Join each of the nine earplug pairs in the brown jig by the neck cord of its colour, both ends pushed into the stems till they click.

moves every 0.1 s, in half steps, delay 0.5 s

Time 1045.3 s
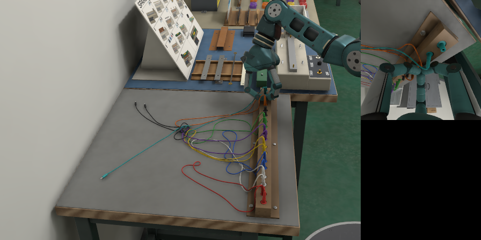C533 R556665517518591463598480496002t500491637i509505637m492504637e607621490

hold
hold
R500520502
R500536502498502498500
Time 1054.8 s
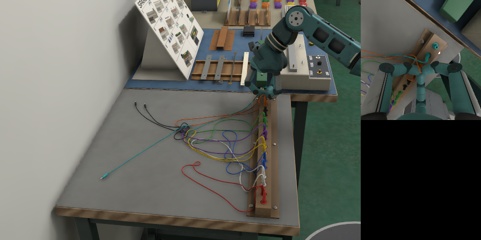C533 R554664520499600501599501487001t500491636i509505636m495503636e620624476

R500492500t500494502i506503502m493504502
R500476498t500499500
R495460497
R478454491502490500500
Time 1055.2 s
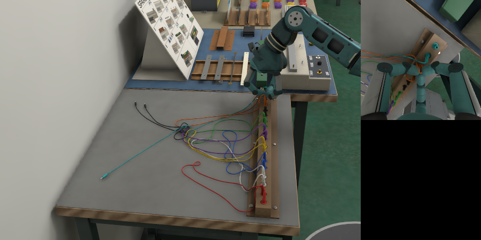C533 R554664520500600500599500487006t500487634i510506634m492505634e620624476

R455458487506478499500t500504500i497498500m503498500
R425480498510464500500t500502500i498499499m502499499
R399502513512454500500t500506497i492495495m508495495
R386510521512452500500t500500499i499499500m501500500
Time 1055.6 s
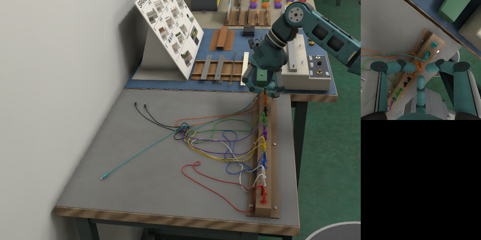C533 R554660520500600500599501487024t500480637i518510637m483510637e620624477

R384510521514452500500t500504497i494496496m506496496
R386510519516450497500t500500502i501500502m499501502
R390510518516450497500t500502500i497498499m503498499
R400510519514456498500t500506497i492495495m508495495
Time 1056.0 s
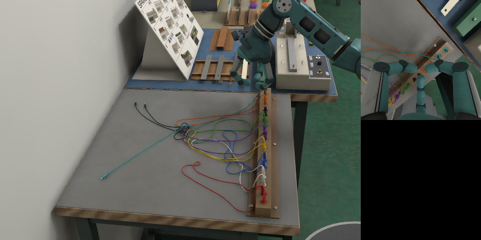C533 R542654519499600506600500507019t500483636i516509636m485509636e612623482

R412510517512462496500t500499501i502501502m498501502
R435510513508472497500
R461510509504482499500
R482506503502492502500
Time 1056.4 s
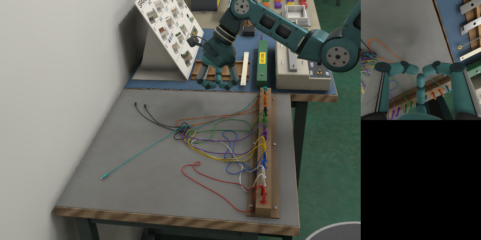C533 R517656524498599516590495543011t500485635i511507634m489507634e593617491

hold
hold
hold
B501500500
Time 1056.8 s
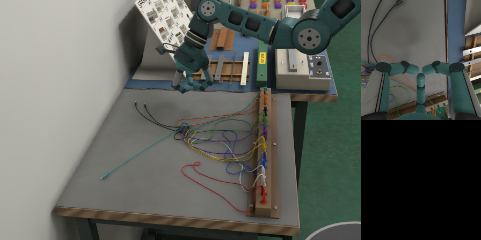C533 R500658527496597523576488563011t500485636i512507636m488507636e576607497

B509500500
B524500500
R496504501 B539500500
B549500500
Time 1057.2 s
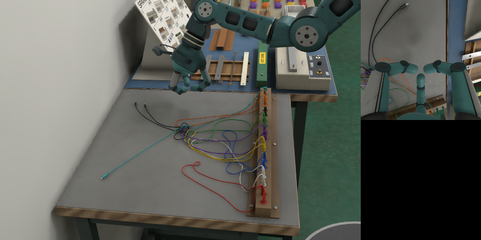C533 R499659528495597523575488565014t500485636i513508637m487507636e574606497

B551500500
B546500500
B534500500
B519500500
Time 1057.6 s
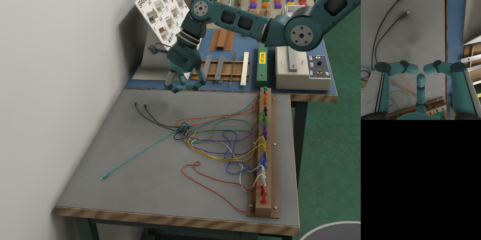C533 R495658528494597523575489565014t500485636i513508637m487507636e570606498

hold
hold
hold
hold
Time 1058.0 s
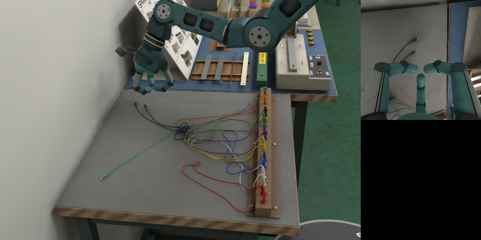C533 R470660532496597523575488565014t500485636i513508637m487507636e549606501

hold
R496516501
R500526500
R500526498
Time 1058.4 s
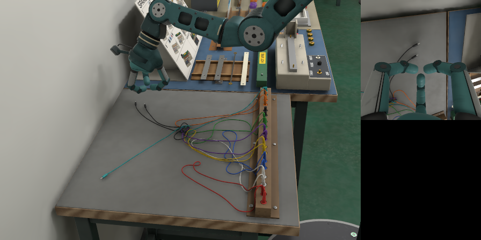C533 R469659533495597523575488565014t500485636i513508637m487507636e544606502

R500524498500498500500
R498516498
hold
hold
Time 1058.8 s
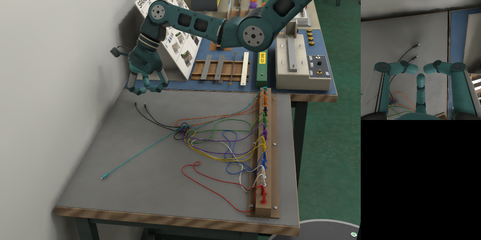C533 R468660533495597523575488565014t500485636i513508637m487507636e544606502

hold
hold
hold
R492516501502510500500
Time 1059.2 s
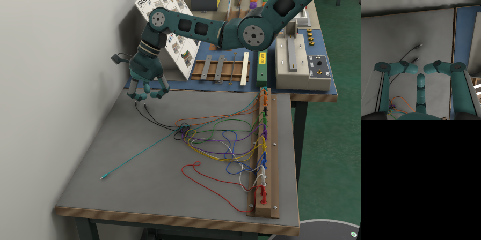C533 R468665532495597523575488565014t500485636i513508637m487507636e544606502

R484532503502518500500
R484536501500516500500
R488530500500510500500
R496524499500506500500
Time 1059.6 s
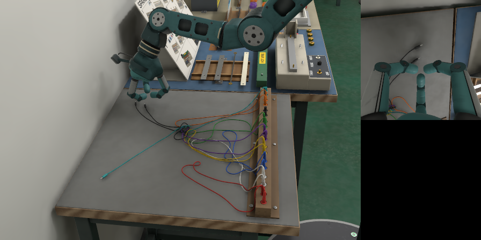C533 R468665532495597523575488565014t500485636i513508637m487507636e544606502

R498514500
R500508500
hold
hold
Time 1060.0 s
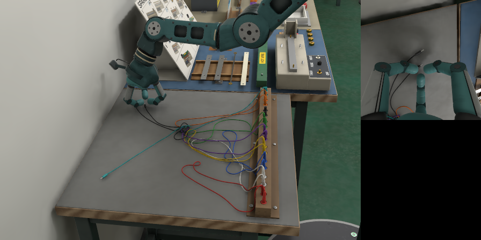C533 R466672533498597524581487557014t500485636i513508637m487507636e541604502

Rt500503501i498499500m502499501
Rt500505501i496497500m504498501
hold
Rt500505500i495497500m504498500
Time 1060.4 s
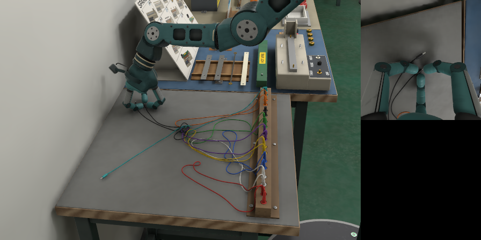C533 R465674533498597524582488556014t500485636i513508637m487507636e540602503

Rt500500499i495497500m501500500
Rt500499500
Rt500502499i499499499m502499498
Rt500505498i498499498m505497497
Rt500506496i495497495m507496494
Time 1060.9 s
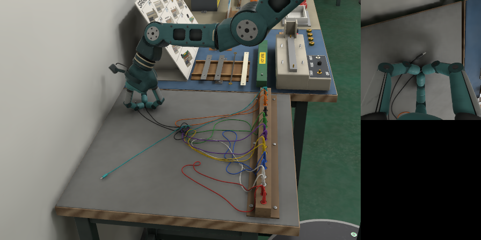C533 R465674533498597524582488556006t500489637i510506637m490506637e540602503

Rt500506496i494497495m508495494
hold
Rm508496495
hold
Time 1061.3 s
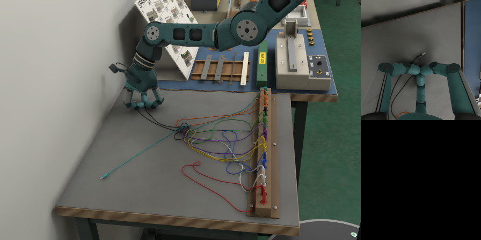C533 R465674533498597524582488556003t500489637i507504636m490506637e540602503

hold
R502492498
R502480498
R500466500
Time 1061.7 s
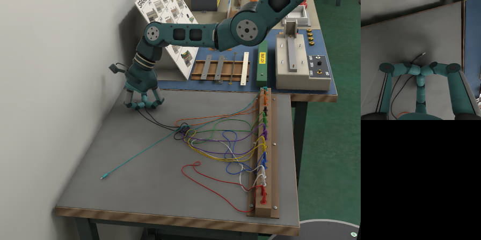C533 R465674533498597524582488556002t500490636i507504635m491505636e540602503

R500462500
R500474502
hold
R500500500
hold
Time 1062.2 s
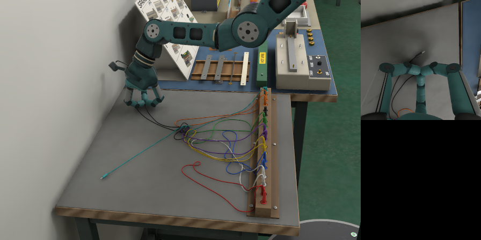C533 R465671533498597524582488556002t500490637i507504635m491505637e540603502

hold
R500492500e500492500
R500478500e500480500
R500464500e500468500
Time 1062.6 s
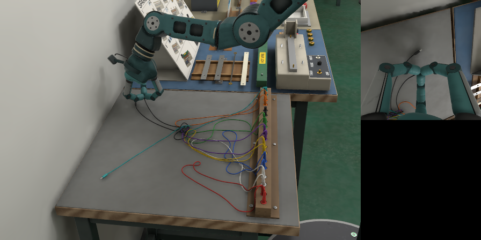C533 R465667533498597524582488556002t500490637i507504635m491505637e541603502

R502454500e502462500
R502448500e502460500
R500454500t500506496i495497497m508497494e500460500
R500462500e500460500
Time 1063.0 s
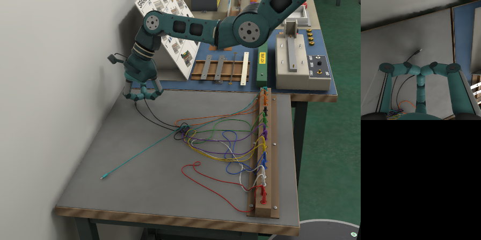C533 R465666533498597524582487556002t500490637i507504635m491505637e541603502

R500462500e500460500
R500462500m508497494e500460500
R500462500m508497494e500460500
R500462500m508497494e500460500
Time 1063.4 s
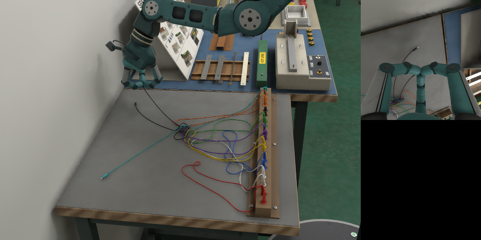C533 R465655533498597524582488556002t500490637i507504635m491505637e541595502

R500462500m508497494e500460500
R500462500m508497494e500460500
R500464500m508497494e500460500
R500472500m509497494e500460500
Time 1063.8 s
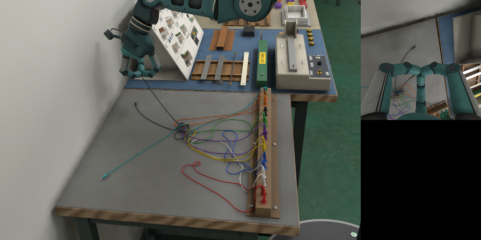C533 R465647533498597524582487556002t500490637i507504636m491505637e541587502

R500486500m509497494e500476500
Ri495498497m509497494
Ri495498497m509497494
Ri495498497m509497494
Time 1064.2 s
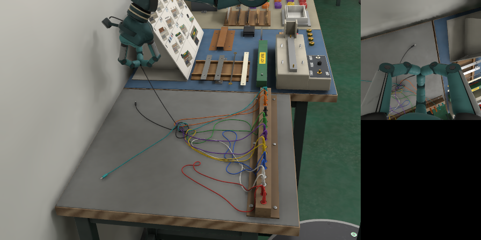C533 R465639533498597524582488556002t500490637i507504636m491505637e541578502

Ri495498497m509497494
Ri495498497m509497494
R501500504506486501500i495498497m509497494
R501502508514468500500i495498497m509497494
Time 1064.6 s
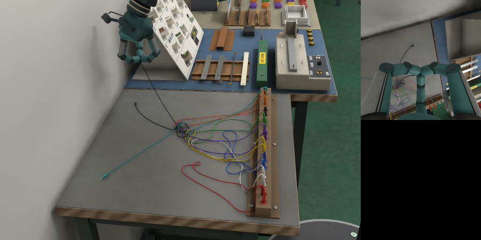C533 R465636533498597524582488556002t500490637i507504636m491505637e541572502

R503504516526446498500i495498497m509497494
R503504520536428496500i495498497m509497494
R503506520541416491500i495498497m509497494
R503508516544410485500i495498497m509497494
R503512506541406481500i495498497m509497494
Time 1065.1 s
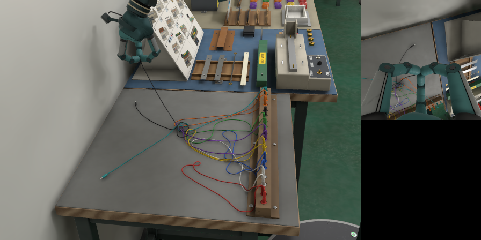C533 R465636533497597526580487559002t500490637i507504636m491505637e541573502

R503512495537404478500i495498497m509497494
R503514483531404477500i495498497m509497494
R507516470524402476500i495498497m509498494
R518520461520400474500i495498497m509498494
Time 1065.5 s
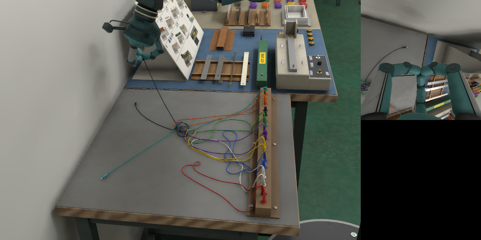C533 R466637538482588544541466585002t500490637i507504636m491505637e544575501

R527524455517402471500i495498497m509498494
R538526449511402470500i494498497m509498494
R549528443503402467500i494498497m509498494
R563526441496402464500i494498497m509498494
